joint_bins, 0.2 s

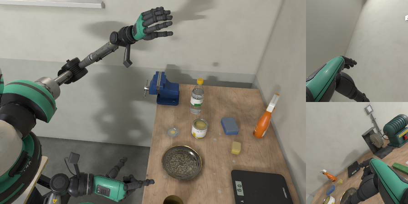R joints 68 41 -70 137 4 -80 150, 475 19 259, 56 77 -30, 81 -59 1, 72, tips 15 -12 123, 16 106 124, 6 43 74, -10 40 66, -21 39 60. L joints 32 76 8 108 -53 8 87, 537 379 564, 99 9 14, 3 73 -68, 96, tips 15 12 123, 21 -106 124, 4 -106 125, -13 -107 122, -28 -104 102. Torso joints 280. Camera 568 -348 888, -9 74 -67, 99 12 0

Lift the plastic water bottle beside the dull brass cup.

128 128 128 128 128 128 128 190 128 128 128 128 128 128 128 128 128 128 128 128 128 128 128 115 94 127 112 175 84 165 255 128 128 128 128 128 128 128 128 128 128 128 128 128 128 128 128
